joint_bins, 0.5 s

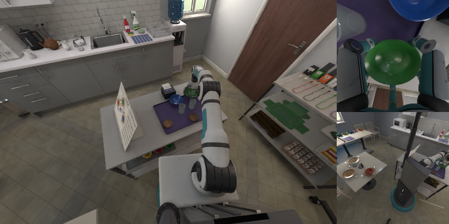R joints 9 70 45 0 65 9, 784 -113 172, 1 1 -100, 95 -31 0, 114, tips 0 -68 147, 62 -21 146, 38 52 146, -38 51 146, -60 -20 147. Torso joints 751. Base. Head -5 54. Camera 18 180 947, 58 -5 -81, -9 -100 0

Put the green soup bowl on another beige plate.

130 68 193 128 123 118 160 128 128 129 128 128 128 128 129 129 128 128 128 128 128 128 128 128 128 128 128 128
